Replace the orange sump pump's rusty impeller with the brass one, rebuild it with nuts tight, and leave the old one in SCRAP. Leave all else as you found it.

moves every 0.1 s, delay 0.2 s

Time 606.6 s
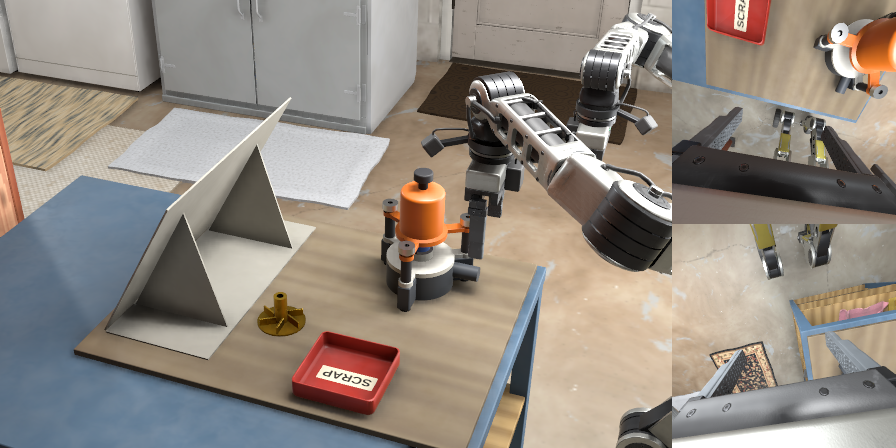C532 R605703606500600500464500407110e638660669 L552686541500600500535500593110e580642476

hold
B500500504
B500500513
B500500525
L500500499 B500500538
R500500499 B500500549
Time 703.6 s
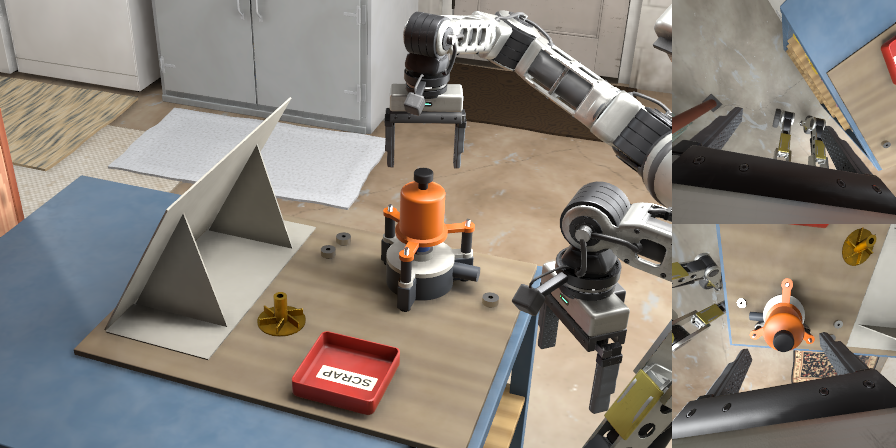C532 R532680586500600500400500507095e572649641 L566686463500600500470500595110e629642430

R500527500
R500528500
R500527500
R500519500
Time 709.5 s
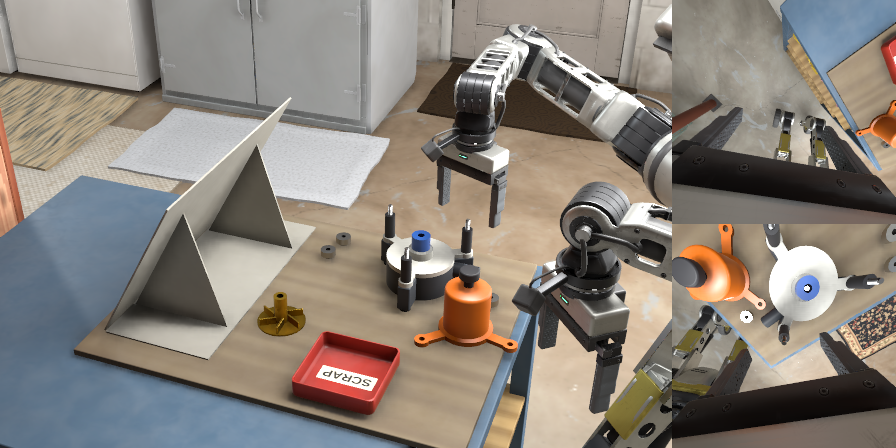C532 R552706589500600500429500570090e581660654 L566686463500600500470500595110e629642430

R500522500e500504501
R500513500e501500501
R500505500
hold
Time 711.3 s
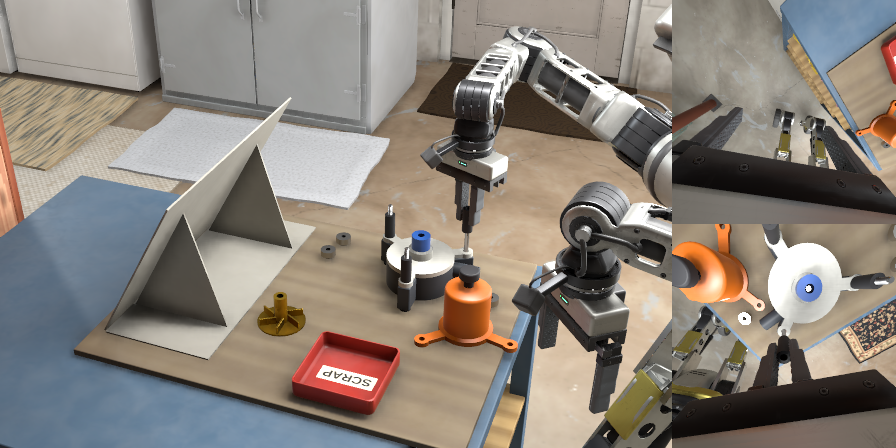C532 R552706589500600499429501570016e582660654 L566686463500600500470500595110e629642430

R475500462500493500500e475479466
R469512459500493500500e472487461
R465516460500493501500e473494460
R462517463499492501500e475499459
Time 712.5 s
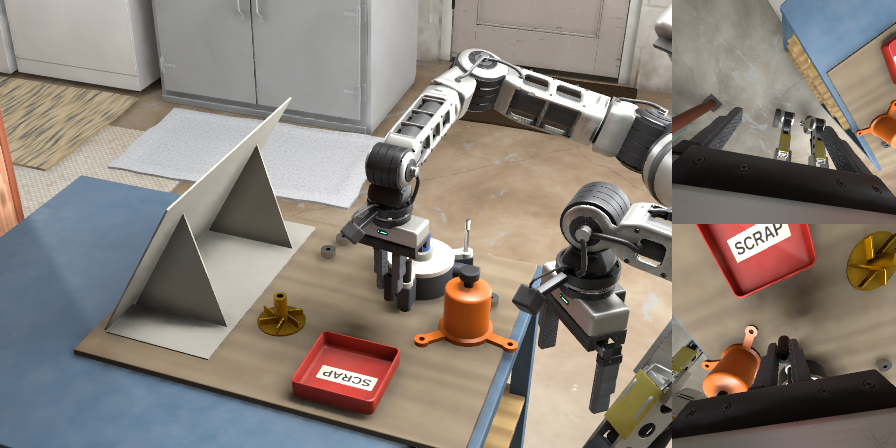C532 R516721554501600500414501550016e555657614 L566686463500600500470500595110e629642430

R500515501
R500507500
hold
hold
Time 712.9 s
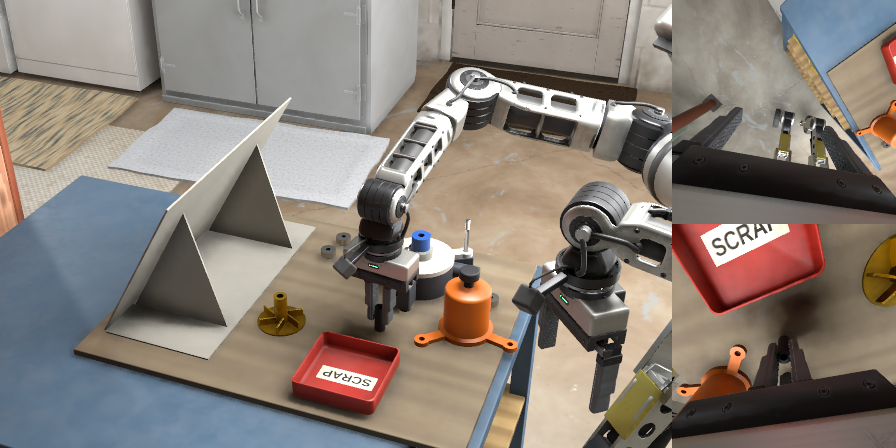C532 R514733553500600500413500549016e553663612 L566686463500600500470500595110e629642430

hold
R500501501500500500524
hold
R500501500
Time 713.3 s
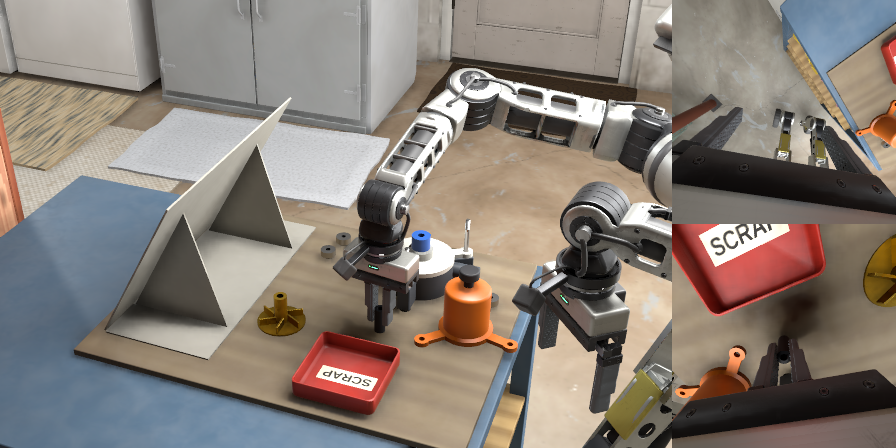C532 R514733553500600500413500549018e553663612 L566686463500600500470500595110e629642430

hold
R500495500e501495500
R501486502e502491502
R503473504500502500500e504486506
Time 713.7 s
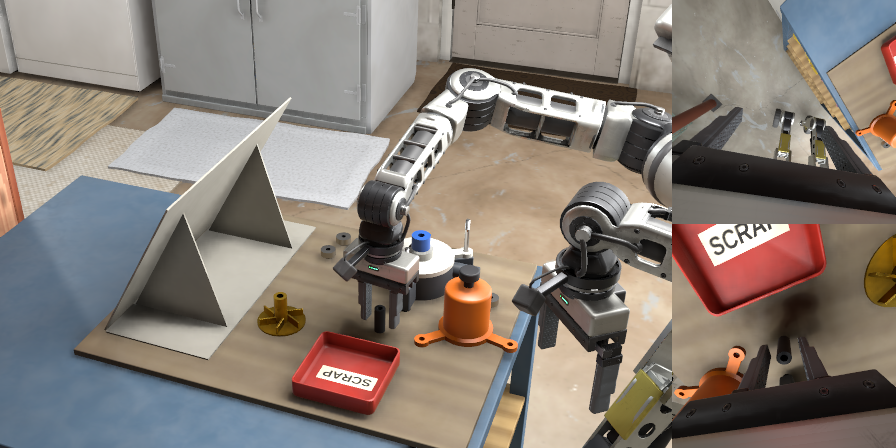C532 R514734553500600500413500549040e553664612 L566686463500600500470500595110e629642430

R504460506500503500500e507480509
R505452507500504500500
R506450507500504500500
R508453510500505499500
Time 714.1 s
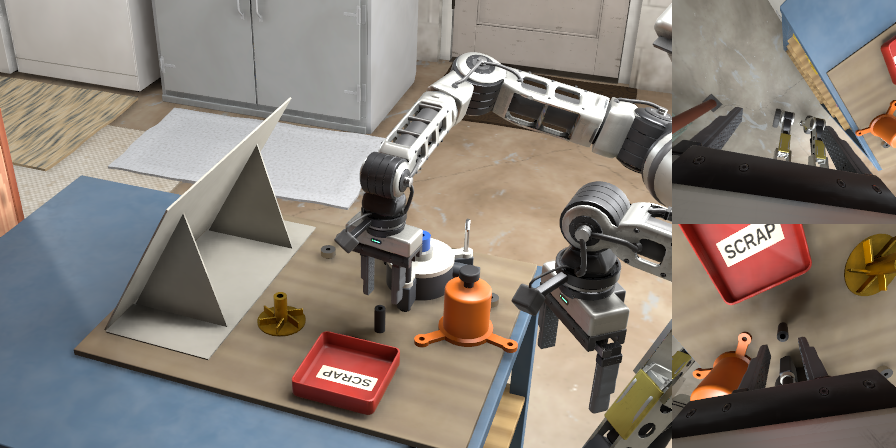C532 R515720555500600500415500552040e555657614 L566686463500600500470500595110e629642430

R510458513500507499500
R514473518500510500500
R518494524500513500500
R516509522500511500500
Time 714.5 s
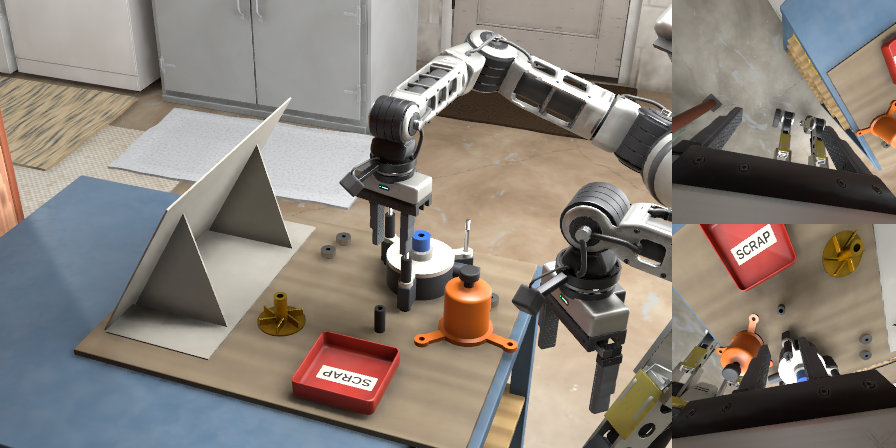C532 R519700560500600500420500560040e559649619 L566686463500600500470500595110e629642430

R509515513500506500500
R503512504
R501507501
R500503500
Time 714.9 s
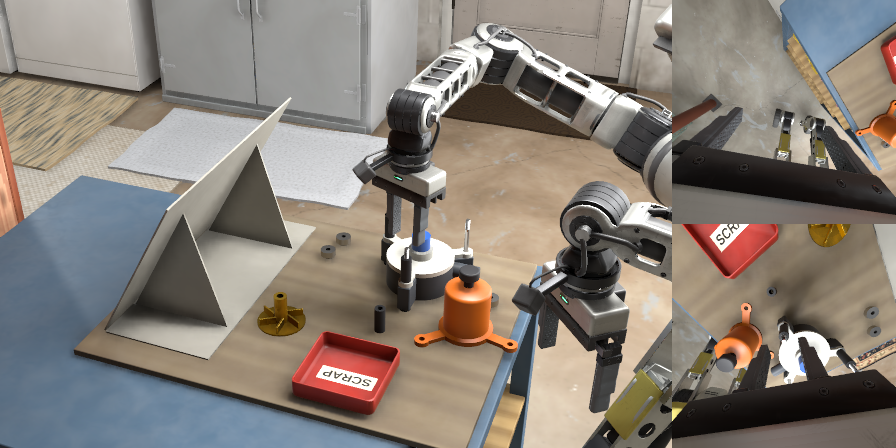C532 R525704567499600500429500570040e563650629 L566686463500600500470500595110e629642430

hold
hold
hold
R500510500
R500520499
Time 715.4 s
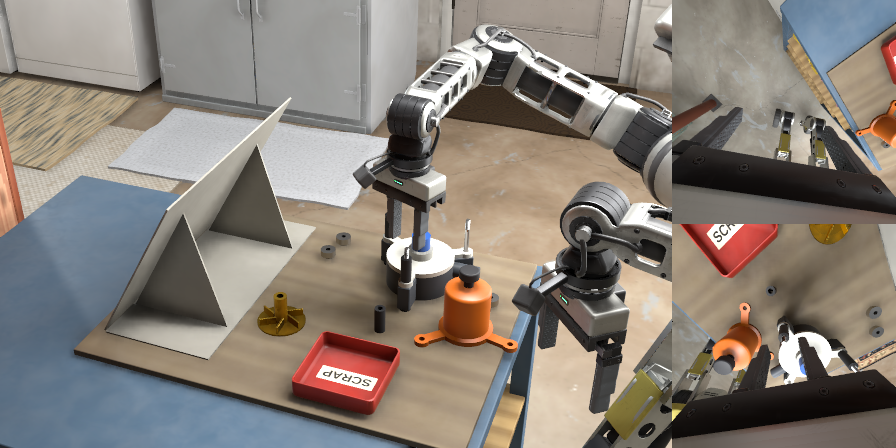C532 R525705567500600500428500570040e563651629 L566686463500600500470500595110e629642430

R500526500e497506499
R500527500
R500521500
R500514500
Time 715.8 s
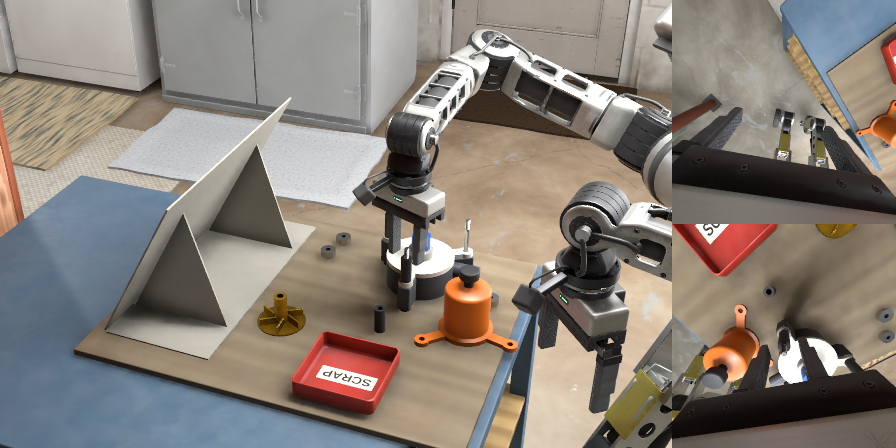C532 R525714567500600500428500570040e562653629 L566686463500600500470500595110e629642430

hold
R500501500
hold
hold
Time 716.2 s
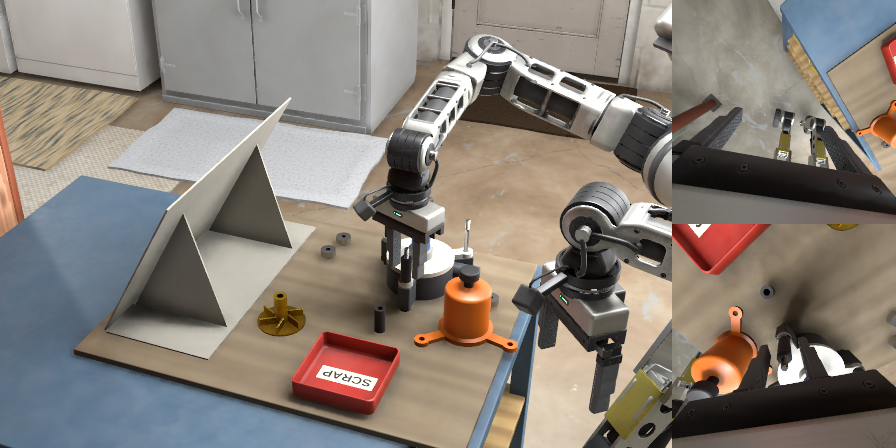C532 R525719567500600500428500570040e561655629 L566686463500600500470500595110e629642430

R500500500500500500460
hold
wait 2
R500493500
R500481500
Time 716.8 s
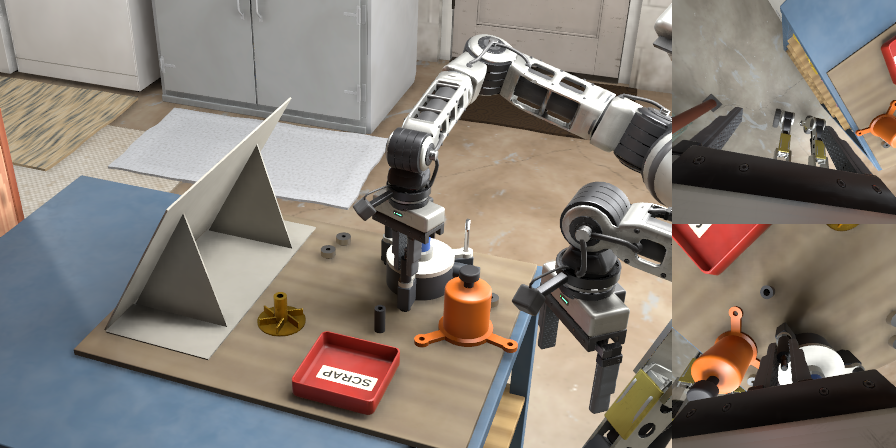C532 R525719567500600500428500570016e561655629 L566686463500600500470500595110e629642430

R500468500
R500459500
R493458498
R480465496
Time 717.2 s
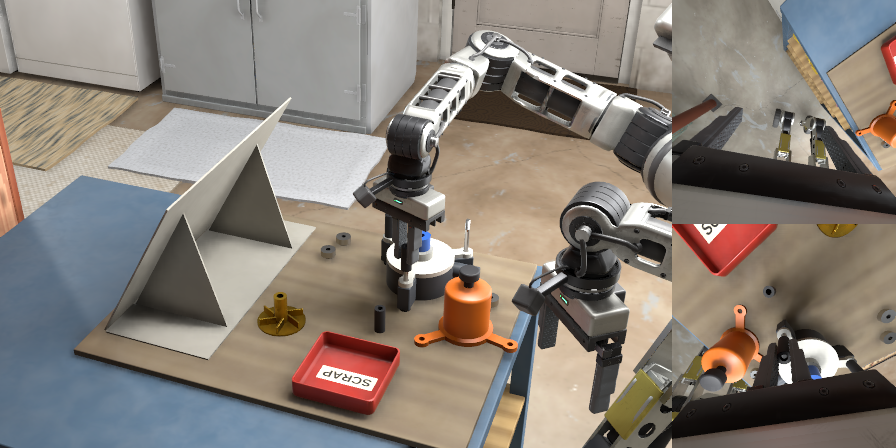C532 R525711567500600500428500570016e562653629 L566686463500600500470500595110e629642430

R471485495
R469513494e490504479
R471536495e489511482
R475547496e488519486
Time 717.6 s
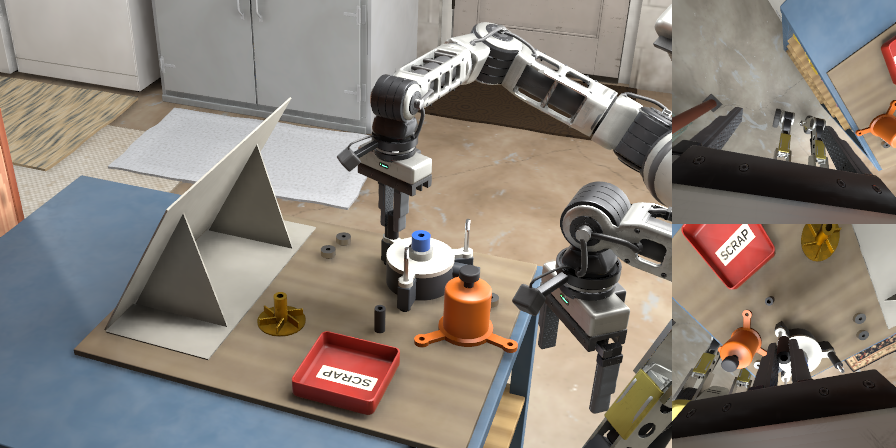C532 R518697566500600500428500570016e561648624 L566686463500600500470500595110e629642430

R478552496
R479553496
R483547497
R491537498
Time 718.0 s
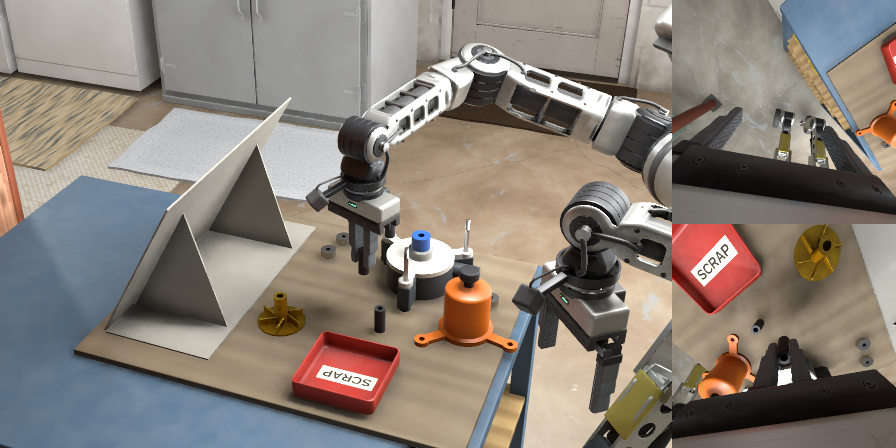C532 R506715564500600500428500570016e556656616 L566686463500600500470500595110e629642430

R497524500
R500514500
R501507500
R500502500
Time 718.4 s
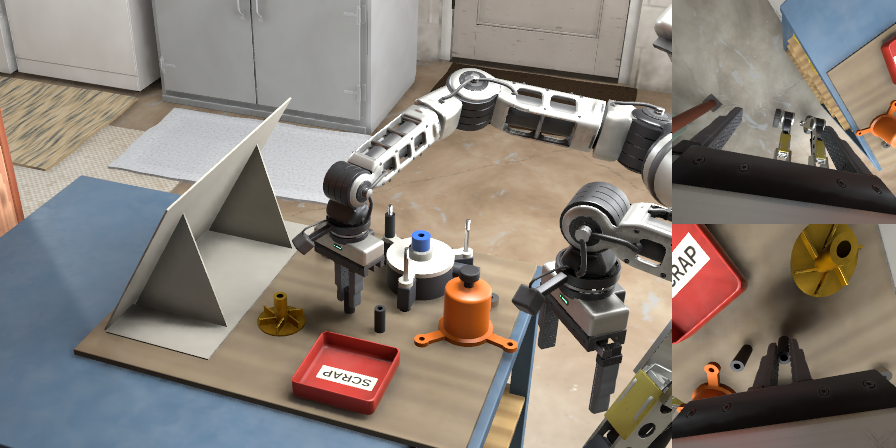C532 R501732563500600500428500570016e553664612 L566686463500600500470500595110e629642430

hold
hold
R500501500500500500524
hold
hold
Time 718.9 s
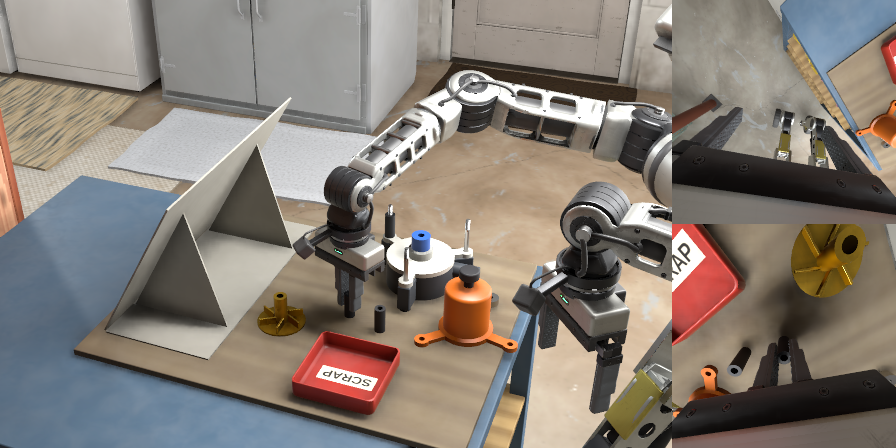C532 R502733563500600500428500570016e553665613 L566686463500600500470500595110e629642430

hold
R500495501
R500485501
R504475507
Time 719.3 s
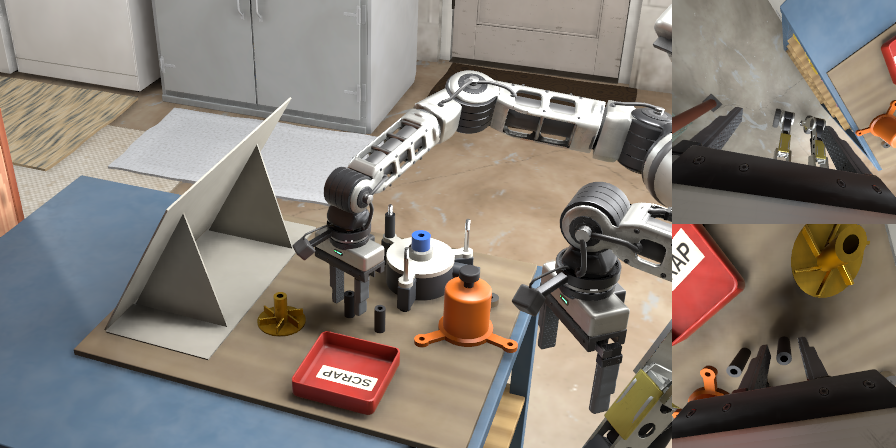C532 R502734563500600500428500570040e553665613 L566686463500600500470500595110e629642430

R509469519
R513466529
R515466534
R517466535e518485532
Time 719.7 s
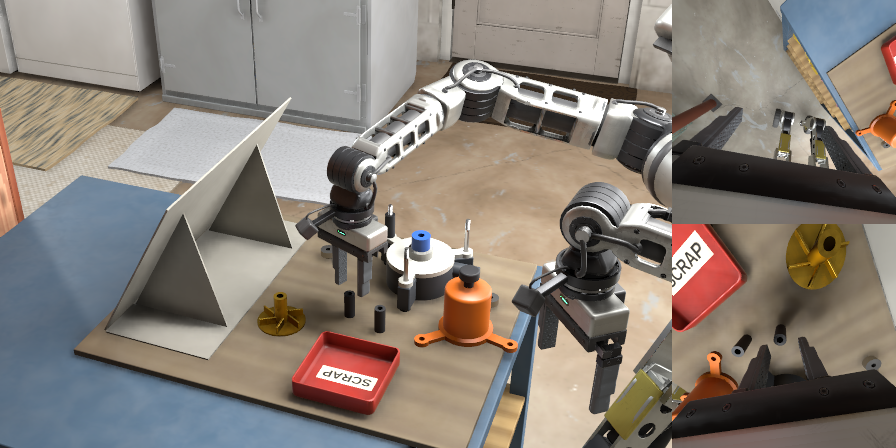C532 R503724567499600500428500570040e555660618 L566686463500600500470500595110e629642430

R517466535
R517467535
R516468536
R516477536
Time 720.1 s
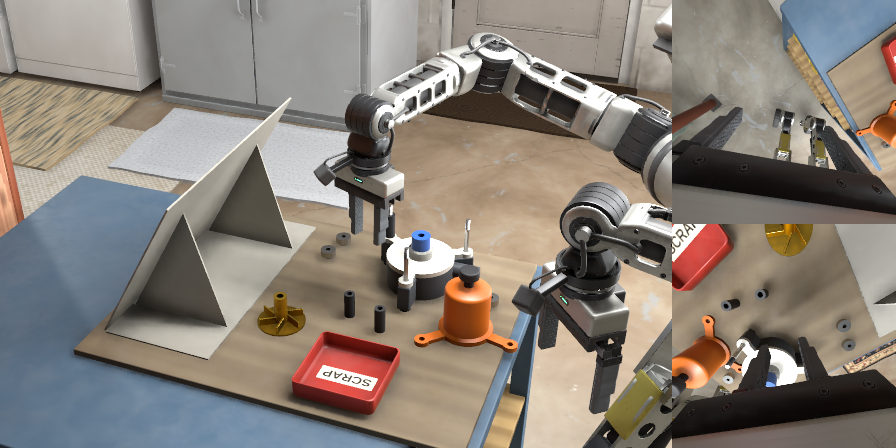C532 R511709582499600499428500570040e563654632 L566686463500600500470500595110e629642430

R516494535
R512508527
R506514515
R502513505
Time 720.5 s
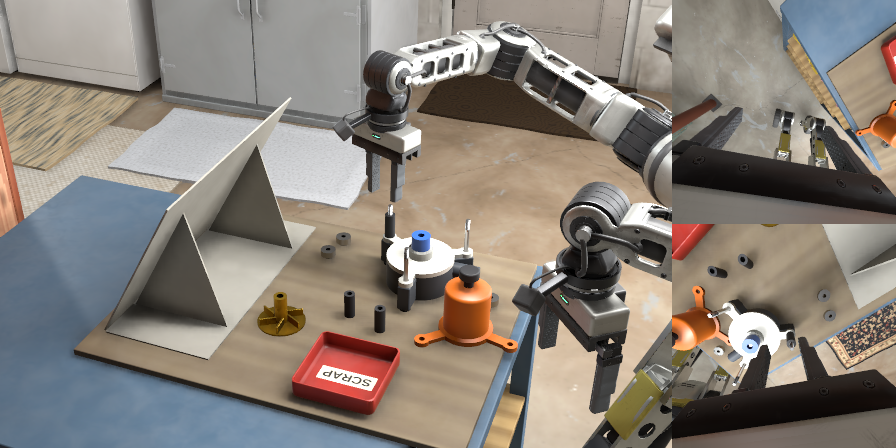C532 R518700598499600499428500570040e573655645 L566686463500600500470500595110e629642430

R501508501
R500503500
R500501500
hold
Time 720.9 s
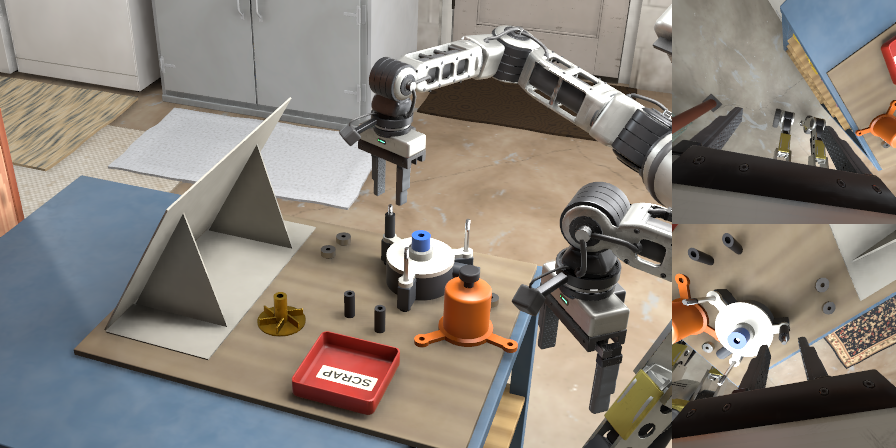C532 R520705602499600500428500570040e575658648 L566686463500600500470500595110e629642430

hold
R500510500
R500520500
R500526500
R500527500e500503501
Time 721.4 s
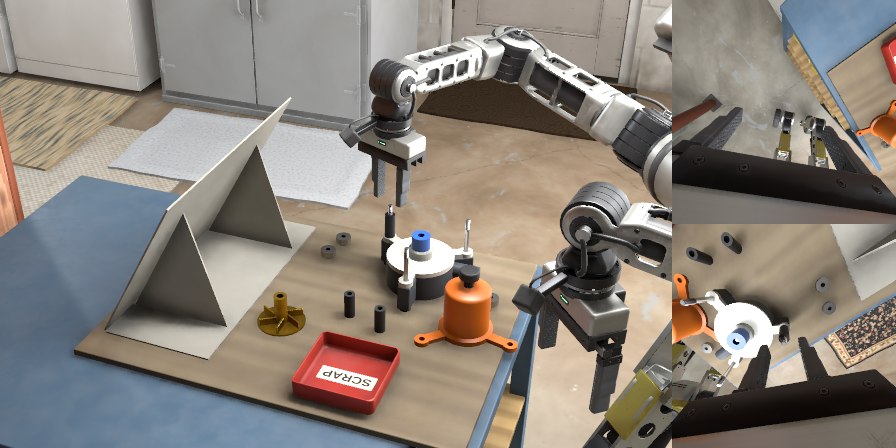C532 R520706602500600500428500570040e575659648 L566686463500600500470500595110e629642430

R500521500e499502500
R500513500500500500500
hold
hold
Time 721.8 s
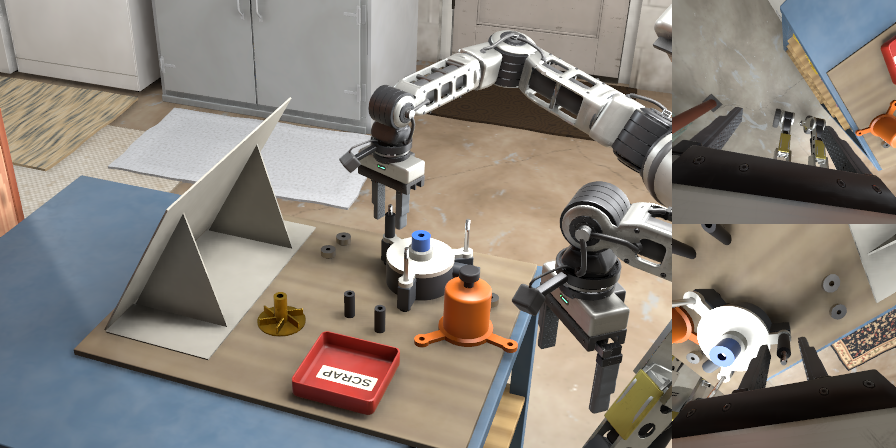C532 R520717602500600500428500570040e575661649 L566686463500600500470500595110e629642430

hold
hold
R500500500
R500500500500500500460
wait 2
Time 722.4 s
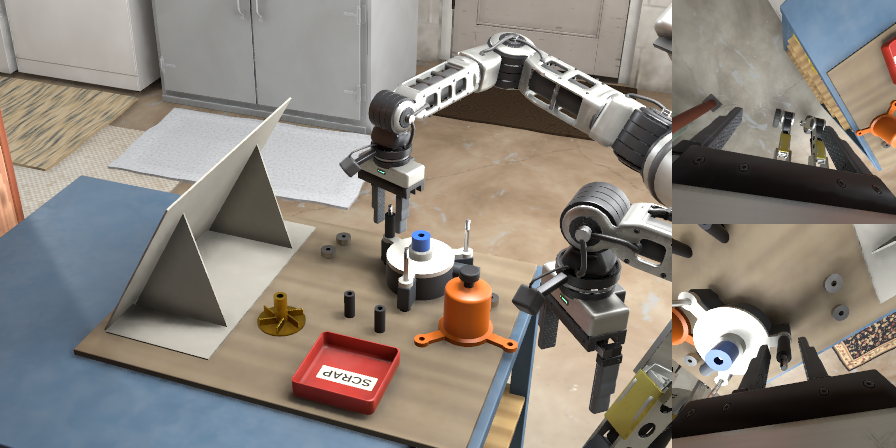C532 R520719602500600500428500570040e575661649 L566686463500600500470500595110e629642430

hold
R500493500
R500481500
R500468500
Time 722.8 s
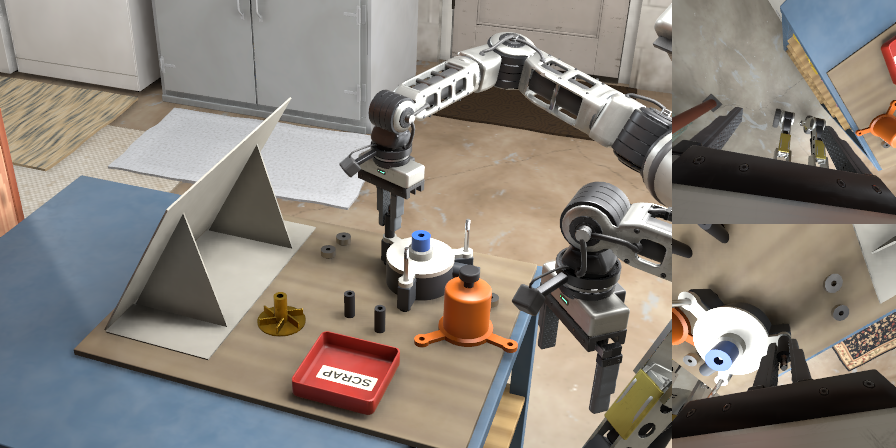C532 R520719602500600500428500570016e575661649 L566686463500600500470500595110e629642430

R500459500
R499458506500493500500
R497465518500481500500
R495484527500473499500
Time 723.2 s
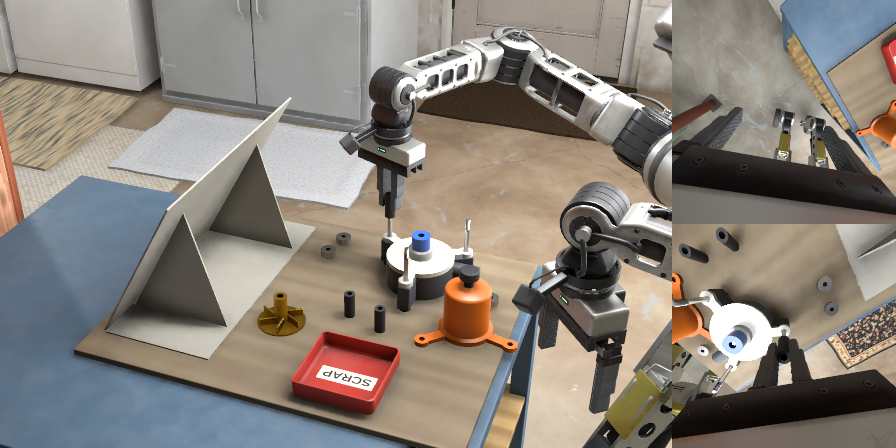C532 R520706602500600500428500570016e575658648 L566686463500600500470500595110e629642430

R495511529501471499500
R496534523501476500500
R498548514500486500500e506514509
R499553507500493500500
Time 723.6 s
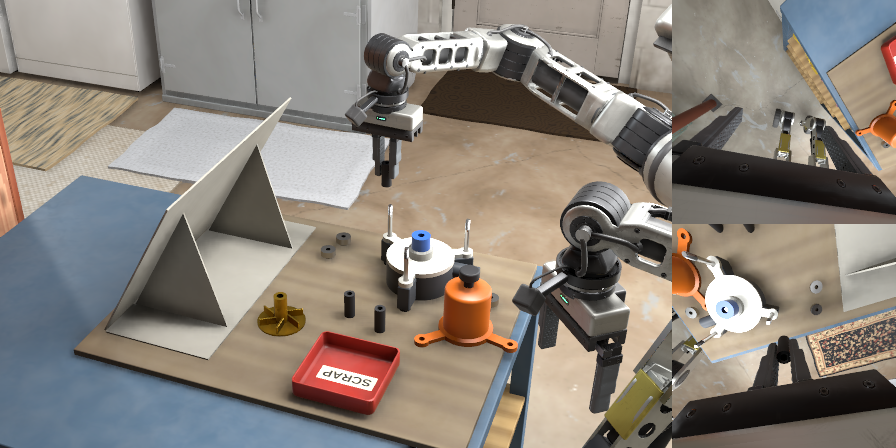C532 R518699612500600500409500541016e577659651 L566686463500600500470500595110e629642430

R499554504500495501500
R499548502
R500536501
R500523500
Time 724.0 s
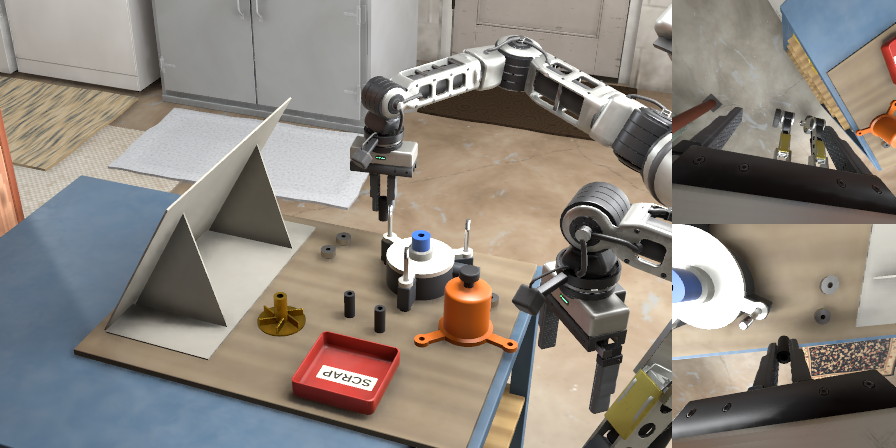C532 R518722616500600500403500526016e579665654 L566686463500600500470500595110e629642430

R500512500
R500506500
hold
hold
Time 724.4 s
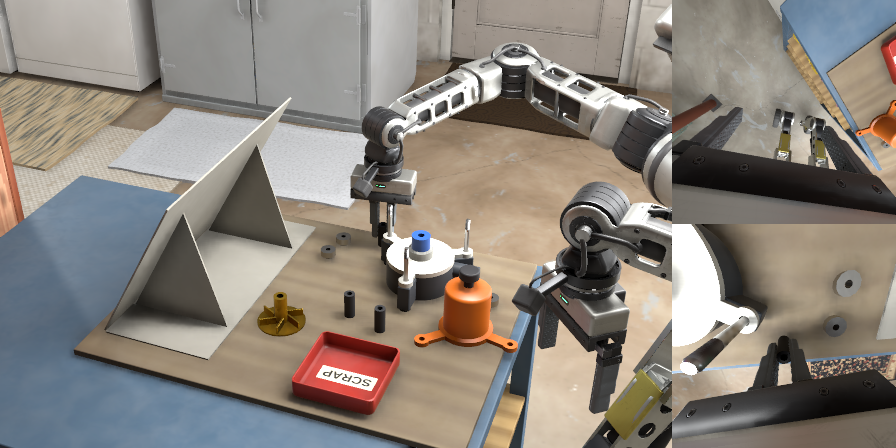C532 R518733616500600500403500525016e578668654 L566686463500600500470500595110e629642430

hold
R500502500500499500532
hold
hold
R500499500
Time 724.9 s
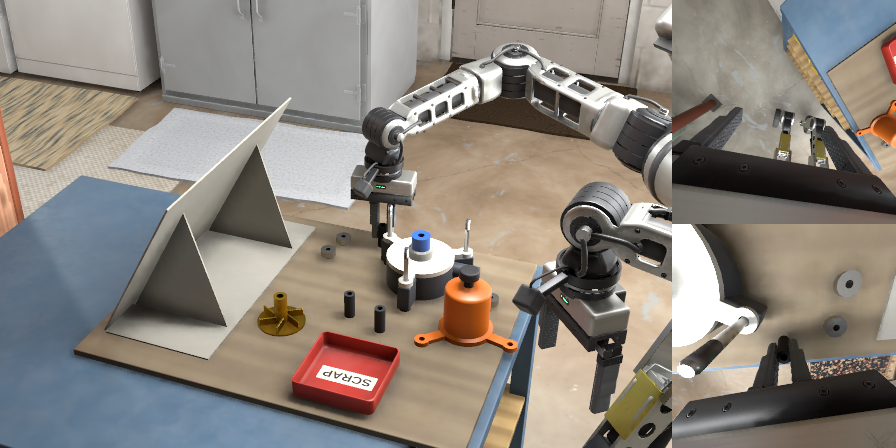C532 R518733616500600500403500525021e578668654 L566686463500600500470500595110e629642430

R500495500
R500489500
R506482498500503500500
R517473496500507500500
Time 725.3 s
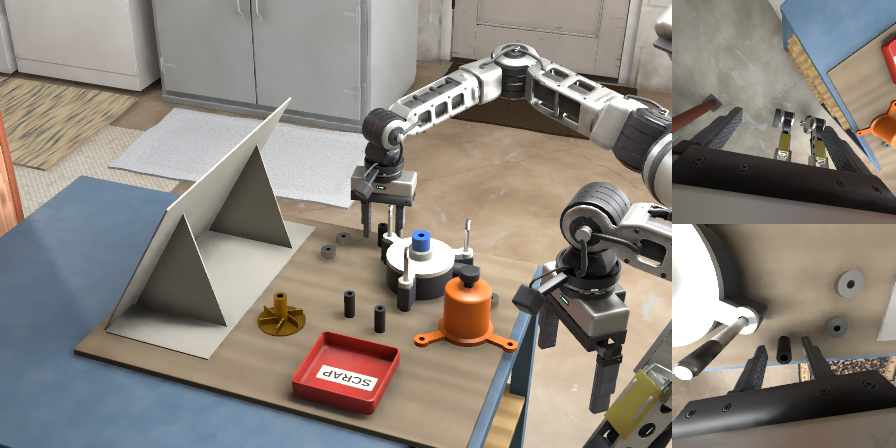C532 R518733616500600500403500525048e579668654 L566686463500600500470500595110e629642430

R526469492500510500500
R533469486500513499500
R533471478500514499500e508495505
R528472471500515500500e500489498
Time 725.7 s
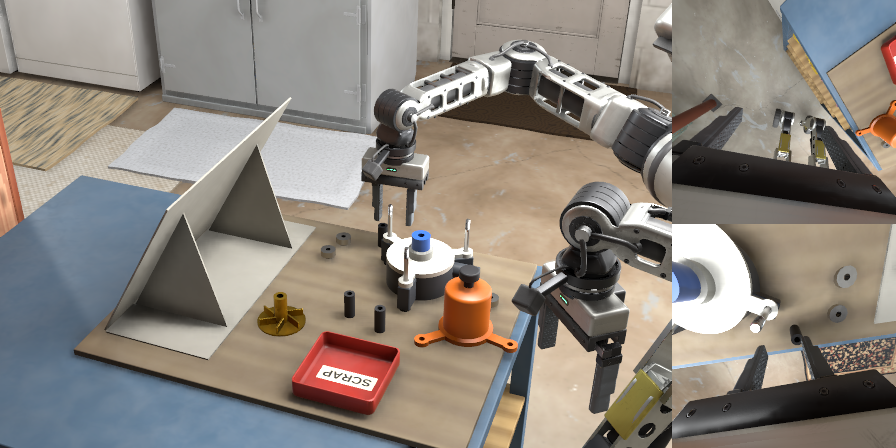C532 R524722614499600500406499533048e583667657 L566686463500600500470500595110e629642430

R518472465500515500500
R506473461500515499500
R497482461500514499500
R491499463500514499500
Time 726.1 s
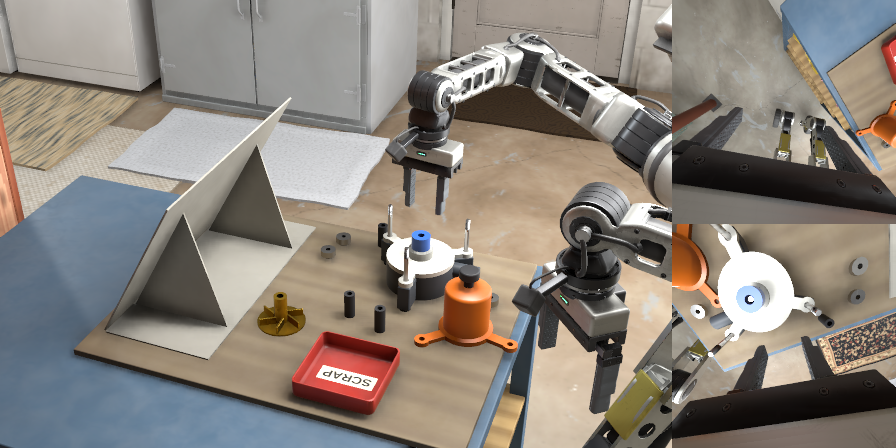C532 R536710602499600500415499553048e583663656 L566686463500600500470500595110e629642430

R490510472499511500500
R494514486499505500500
R498512496
R500507500500501500500
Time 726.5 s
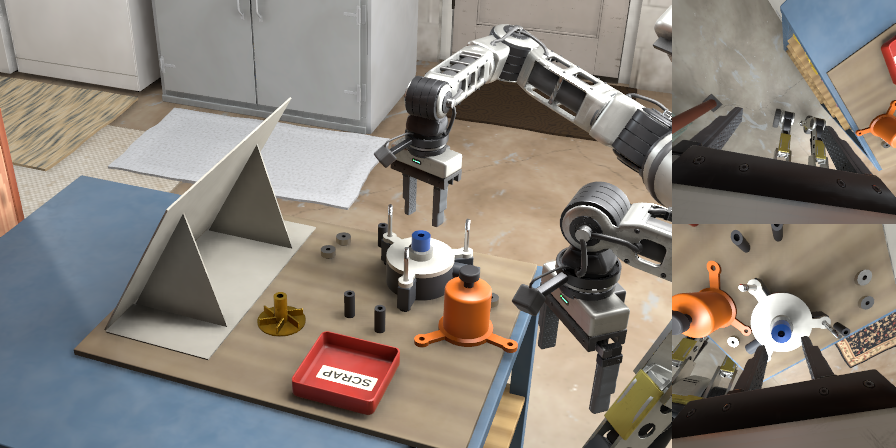C532 R533707587500600500428500569048e573657646 L566686463500600500470500595110e629642430

R500503500
hold
hold
hold
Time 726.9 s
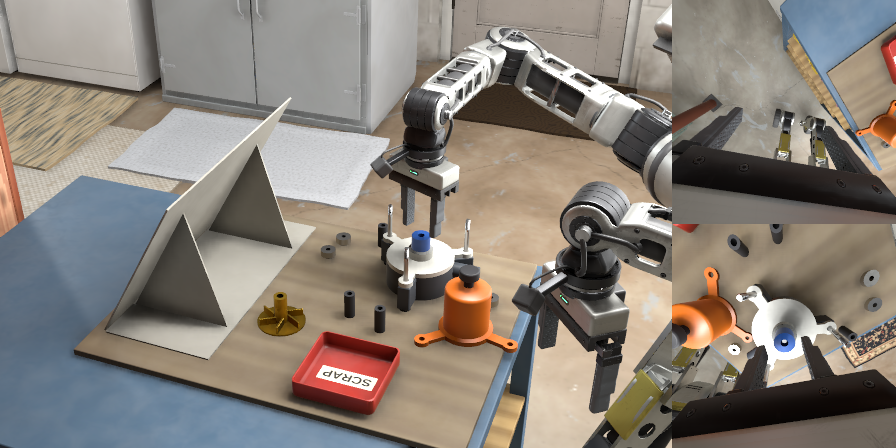C532 R532711586500600500429500570048e572658646 L566686463500600500470500595110e629642430

R500509501
R500518501e500502501
R500518501
R500512500
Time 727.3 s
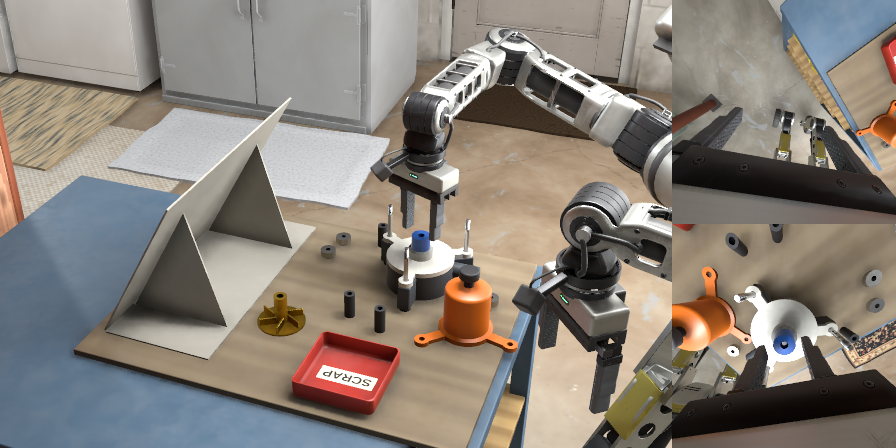C532 R532713586500600500429500570048e572658646 L566686463500600500470500595110e629642430

R500506500
R500502500
hold
hold
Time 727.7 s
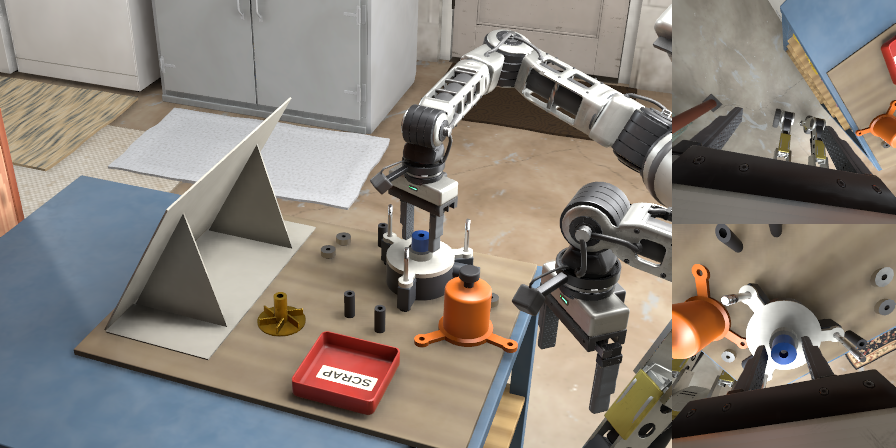C532 R532718586500600500429500570048e572659646 L566686463500600500470500595110e629642430

R500500500500500500460
R500500500500500500460
R500500500500500500467
hold
R500498500
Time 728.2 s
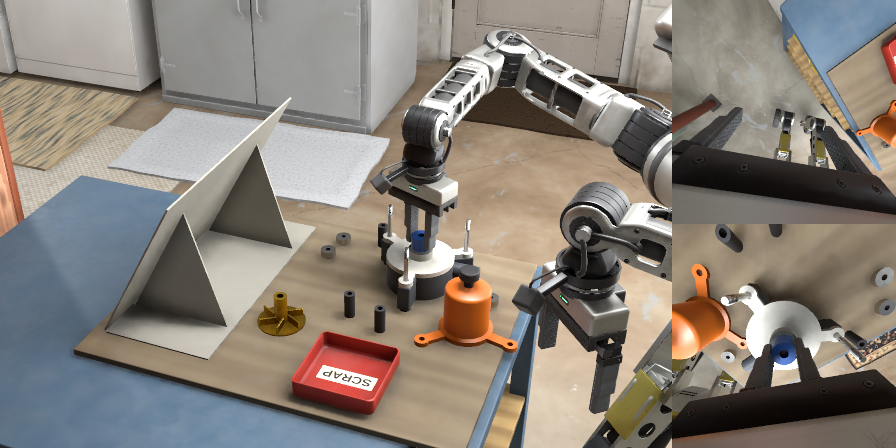C532 R532718586500600500429500570029e572659646 L566686463500600500470500595110e629642430

R500489500
R500477498
R500470488500498501500
R500470475500496501500
R501479462500495500500
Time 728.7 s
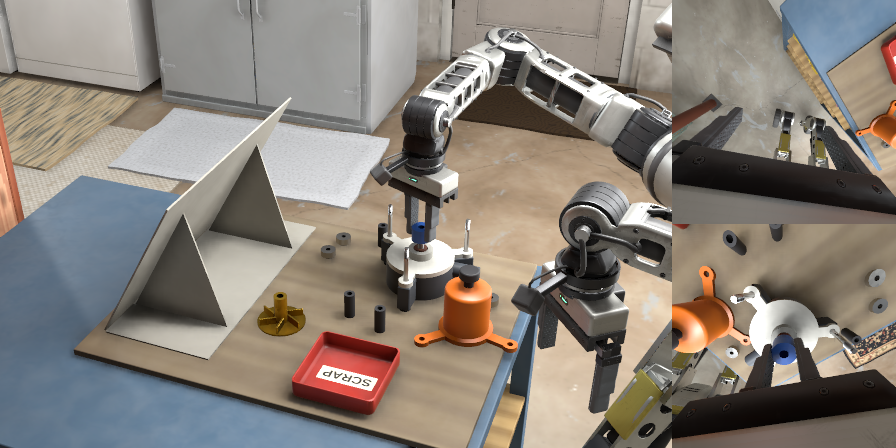C532 R532712585500600500429500570029e572658646 L566686463500600500470500595110e629642430

R501487452500493499500
R501498449500493499500e481486460
R501509451500493500500
R501519452499493501500
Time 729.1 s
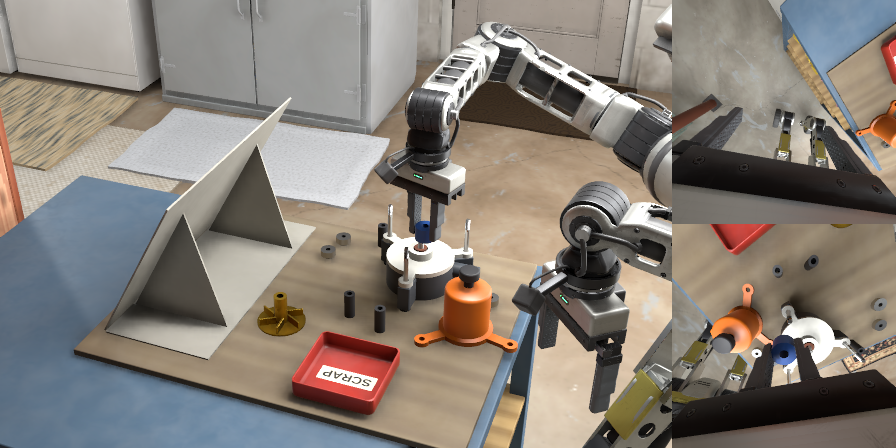C532 R532704568500600501422500563029e566651634 L566686463500600500470500595110e629642430

R500525453499493500500
R500530457500494500500
R500535462499495501500
R501540467499496501500
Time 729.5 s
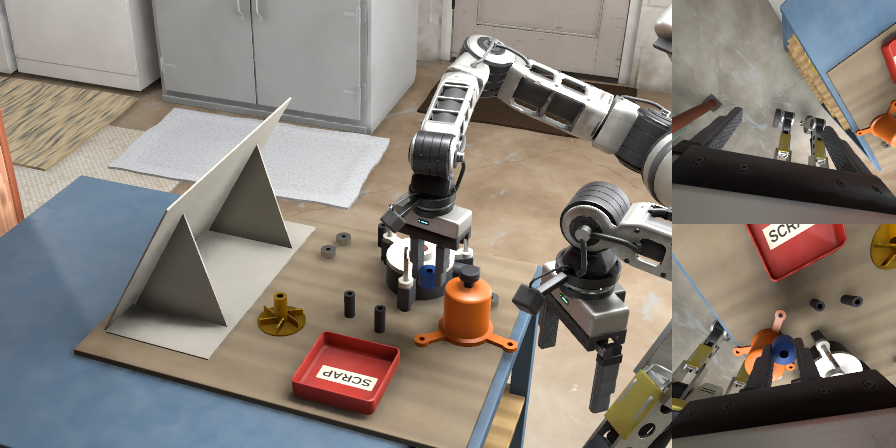C532 R532712547501600501416500555029e558650616 L566686463500600500470500595110e629642430

R500542472499496500500
R500537483e494516480
R500529494e497510490
R500517499e498508497
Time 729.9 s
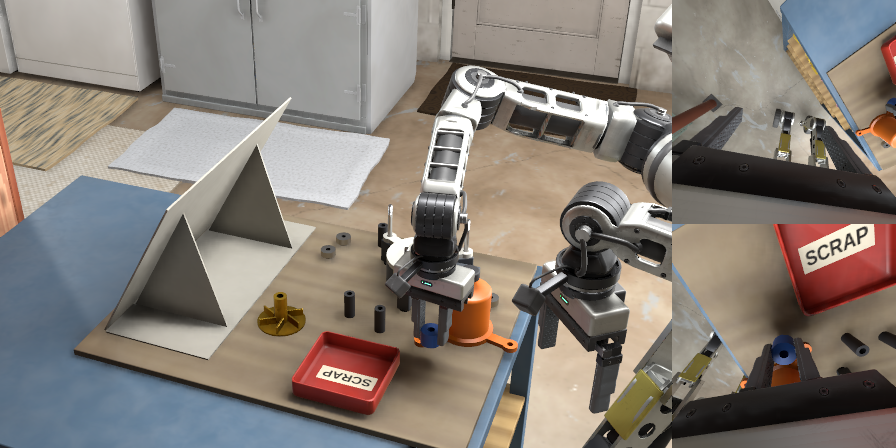C532 R532730533501600500413500549029e552658602 L566686463500600500470500595110e629642430

R500509500500500500500e499505499
R500503500
hold
hold
